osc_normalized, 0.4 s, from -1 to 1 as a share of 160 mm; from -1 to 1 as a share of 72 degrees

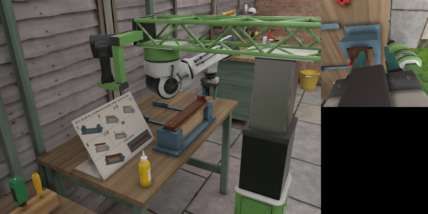R 377 -597 162, 0 0 -100, -99 -12 0, 50. Base. Camera -242 918 800, 50 -77 -39, -85 -52 -4

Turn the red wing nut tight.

[0.029, 0.213, 0.002, -0.004, 0.000, 0.175, -0.06, 0.000, 0.000, 0.000]
